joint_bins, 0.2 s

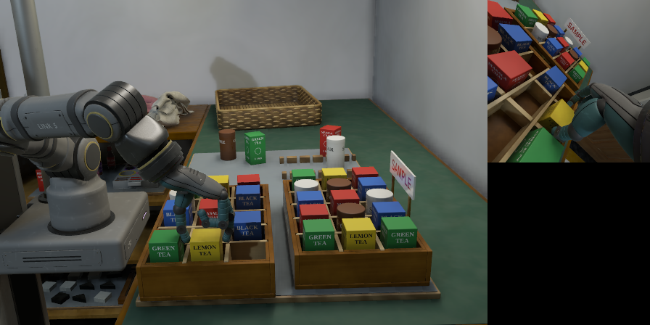R joints -77 -62 -92 71 -43 66 -33, 395 -397 95, -1 1 -100, 100 1 -1, 29, tips 13 10 105, 13 68 105, 5 36 62. Torso joints 382. Base. Camera 476 -1046 415, -3 95 -31, 100 2 -4

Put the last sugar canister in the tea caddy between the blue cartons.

128 128 128 127 128 129 128 95 128 128 128 128 128 128 128 128 128 129 128 128 128
